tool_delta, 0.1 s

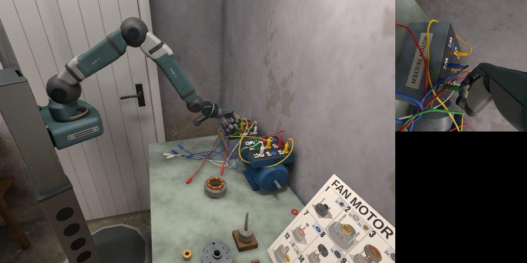R 171 512 930, 64 64 -42, 60 -9 79, 0, tips 15 41 103, 20 48 105, 6 45 63. Base. Camera 657, -2 49 87, 100 3 0

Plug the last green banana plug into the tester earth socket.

R508496507501500499500t507520487i505480484m500500500
